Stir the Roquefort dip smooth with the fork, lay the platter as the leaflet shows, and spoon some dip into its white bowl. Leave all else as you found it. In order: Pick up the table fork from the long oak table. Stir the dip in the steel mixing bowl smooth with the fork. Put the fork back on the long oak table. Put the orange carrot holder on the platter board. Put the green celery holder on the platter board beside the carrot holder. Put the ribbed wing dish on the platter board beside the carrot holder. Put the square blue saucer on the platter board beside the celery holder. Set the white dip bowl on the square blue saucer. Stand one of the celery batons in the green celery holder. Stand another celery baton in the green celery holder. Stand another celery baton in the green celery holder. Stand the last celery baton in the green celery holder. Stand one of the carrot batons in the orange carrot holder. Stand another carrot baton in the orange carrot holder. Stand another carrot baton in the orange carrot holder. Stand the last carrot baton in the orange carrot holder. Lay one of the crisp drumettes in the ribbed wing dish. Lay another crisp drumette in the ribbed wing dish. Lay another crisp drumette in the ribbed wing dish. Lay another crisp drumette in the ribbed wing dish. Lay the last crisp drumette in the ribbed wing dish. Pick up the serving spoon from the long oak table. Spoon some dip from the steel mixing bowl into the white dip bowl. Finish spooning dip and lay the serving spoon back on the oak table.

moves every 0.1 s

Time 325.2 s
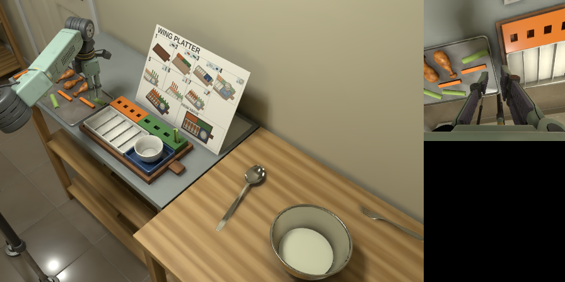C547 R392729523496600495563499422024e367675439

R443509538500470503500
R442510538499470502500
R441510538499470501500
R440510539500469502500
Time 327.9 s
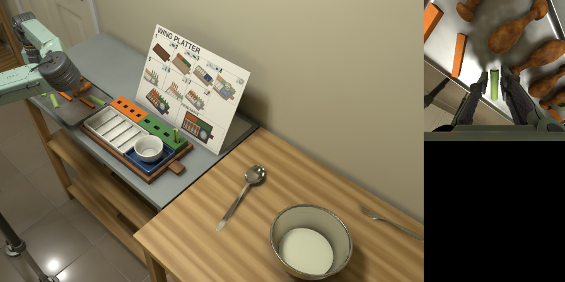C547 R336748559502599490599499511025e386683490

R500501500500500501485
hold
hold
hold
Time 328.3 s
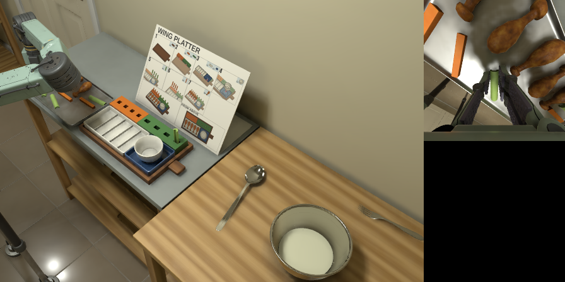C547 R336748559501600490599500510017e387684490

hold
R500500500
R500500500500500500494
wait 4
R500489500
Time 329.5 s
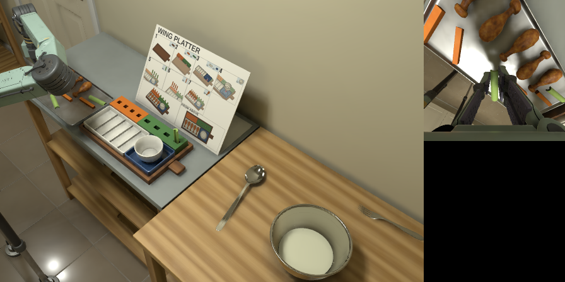C547 R343736554501600492600500506015e385680479

R552485464504513500500
R554492462505513500500
R556492461506513499500e476511436
R557492461508513498500e469505439
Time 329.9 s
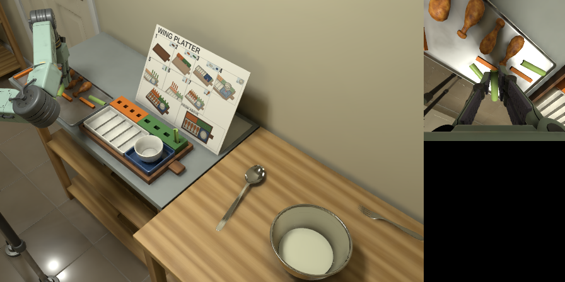C547 R366731538499600501599501486015e378686450

R555492463510513497500
R558492463514514495500
R559492464520514493500
R558491466527513489500
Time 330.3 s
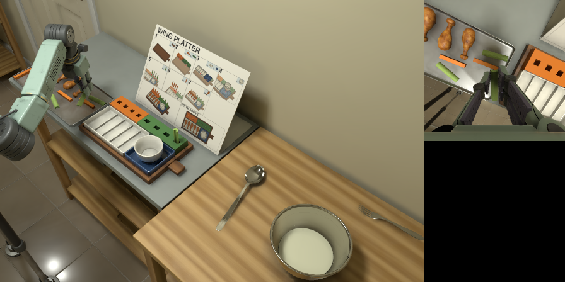C547 R390727523507597522595501467015e364695427

R558491467532513485500
R559490469536513482500
R560490468538513479500
R557490469536512477500
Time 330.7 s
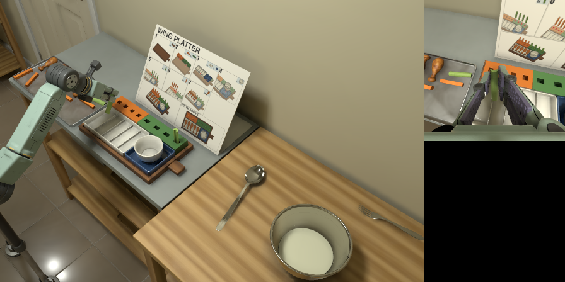C547 R416723510535570562587500451015e345727412

R553490471534512477500
R545491476528511480500
R536494480522509483500
R528498485516507486500
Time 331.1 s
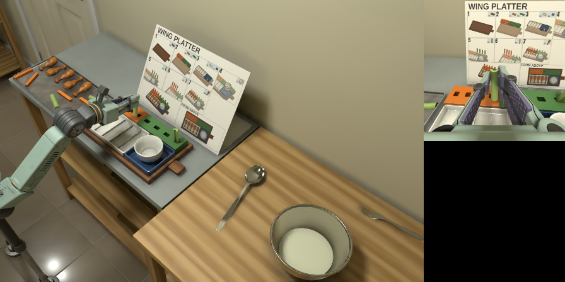C547 R435719499560527576579500438015e334757420

R521503489513505489500
R512508495507503494500
R505513498503501498500
R501510500501501499500
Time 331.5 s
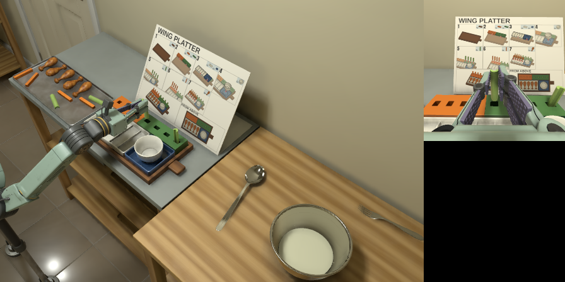C547 R441722495565511575575500434015e331767427

R500506501
R500503501
hold
hold
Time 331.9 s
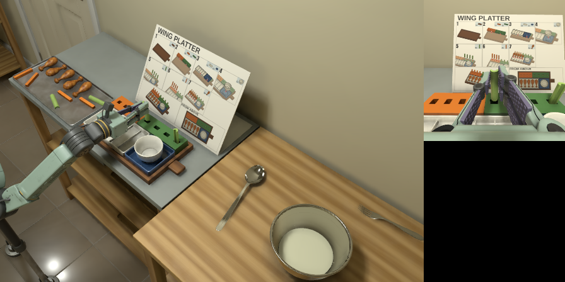C547 R442724495566510575575500434015e330769428

hold
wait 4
R500502501
R500503501500499501500
R500504501
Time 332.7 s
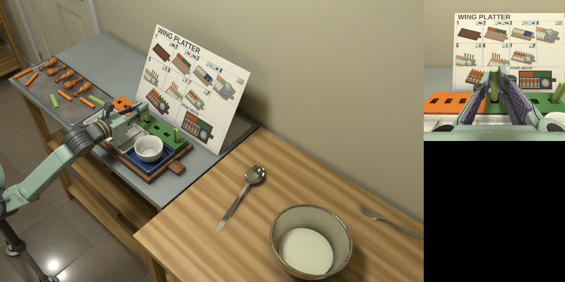C547 R442725496565511575576500435015e330769428

R500503500
R500504500
R500504500
R500505500
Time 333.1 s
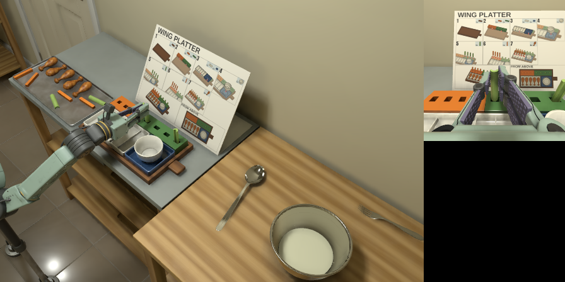C547 R441726496565511575576500435015e329770429

R500506500
R500506500
R500506500
R500506500
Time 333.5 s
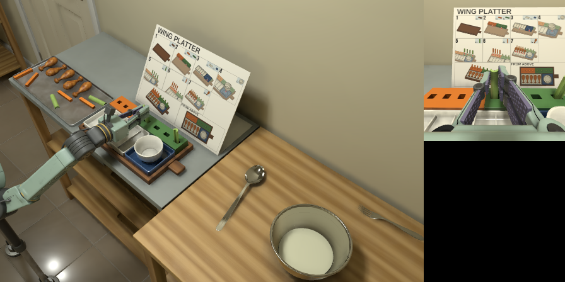C547 R441729496565511575576500435015e328771430

R500506499
R500505499
R500505500
R500504501
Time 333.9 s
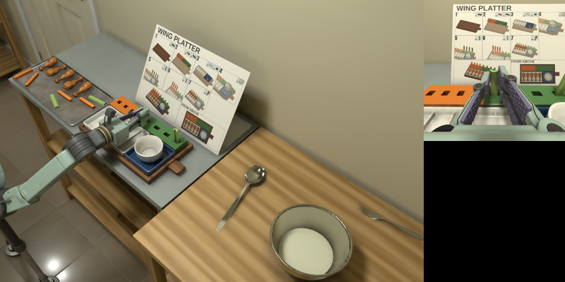C547 R441731496565511575576500435015e327772431

hold
hold
R500500500500500500511
hold
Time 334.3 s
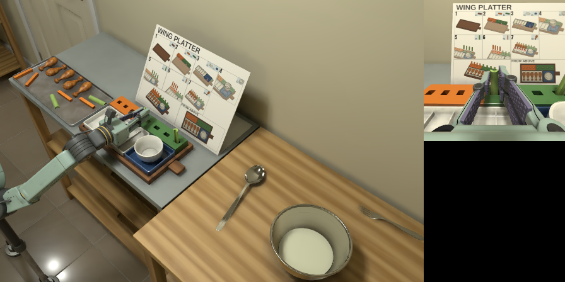C547 R441731496565511575576500435019e327773431

hold
hold
hold
hold
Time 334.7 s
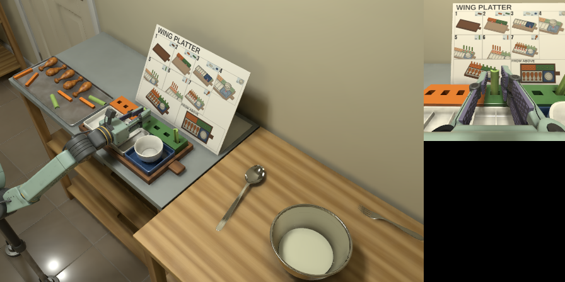C547 R441731496565511575576500435027e327773431

hold
R500493500
R500483500
R500470500498497502500
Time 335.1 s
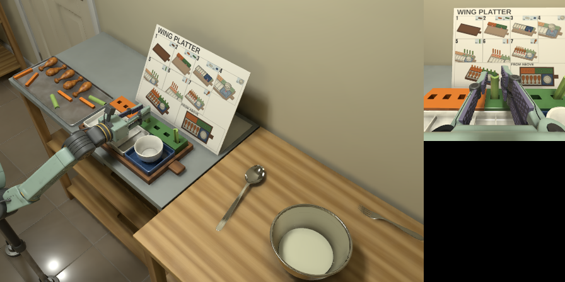C547 R441727496564511576576501435027e329771430

R501460500495493505500
R501469502489485509500
R500488503481476512500
R500501504475470513500
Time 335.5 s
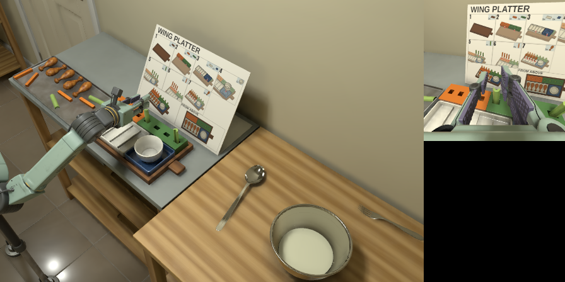C547 R442717497539537584591501458027e344748420

R501504504472467511500
R500505503469466508500
R500505502467465504500
R501505502467465499500
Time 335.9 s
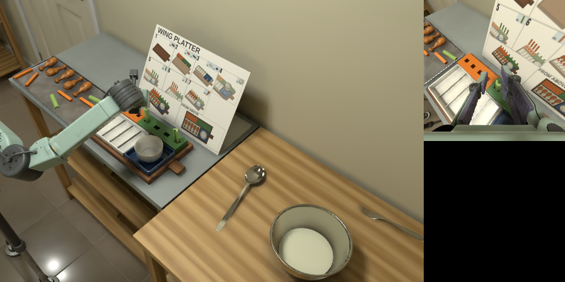C547 R442719498494574567600501507027e367716428

R502505502467466495500e529426538
R503505501468467491500e514424532
R503504498471469488500e505437527
R503504498477472487500e501460519
